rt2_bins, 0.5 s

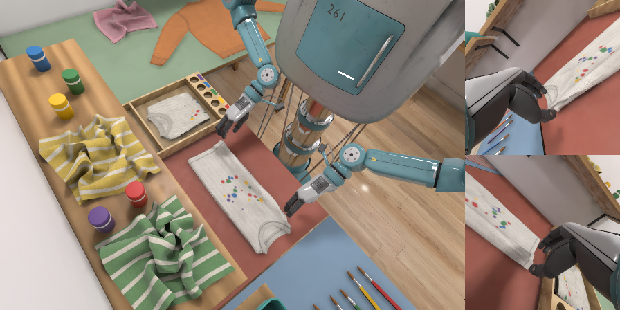R 270 -161 77, 23 -4 -97, 96 -14 24, 40, tips 15 19 124, 21 74 125, 4 74 125. L 316 160 77, 24 -3 -97, -96 13 -24, 40, tips 15 -19 124, 21 -74 126, 4 -74 125. Base. Camera 732 179 866, -44 -29 -85, -69 71 11

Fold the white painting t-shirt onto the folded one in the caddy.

0 129 128 146 133 156 129 147 128 128 128 128 128 128 128 128 128 129 128 146 132 156 128 147 128 128 128 128 128 128 128 128 128 128 128 128
